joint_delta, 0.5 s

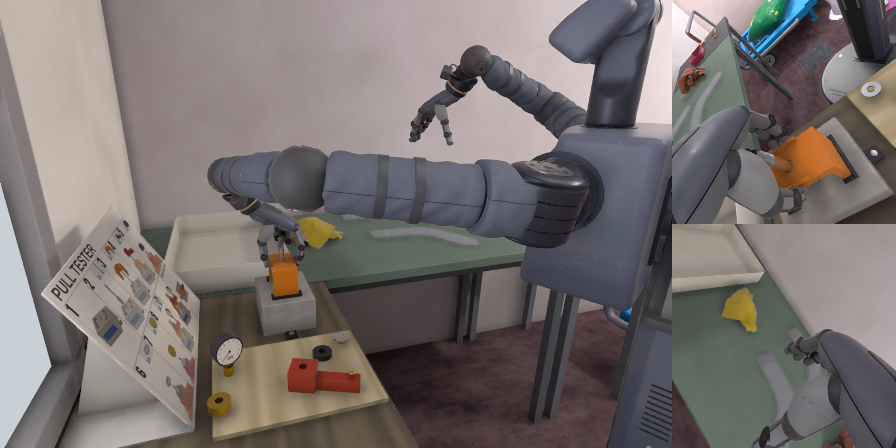R joints 111 46 -75 112 81 -97 64, 501 -168 365, 0 0 -100, 100 0 0, 96, tips 15 -12 123, 21 106 124, 4 106 125, -13 107 122, -28 104 102. L joints 100 46 -112 62 139 -91 -109, 554 316 141, 2 -1 -100, 49 87 1, 47, tips 15 -15 124, 24 -77 126, 7 -77 125, -10 -43 56, -22 -42 51. Torso joints 607. Base. Camera -125 812 505, 68 -66 -32, -70 -71 -1

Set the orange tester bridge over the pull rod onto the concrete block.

L493502505502495503499487t500500500i500499500m500500500r499500501l501500501 B500500500
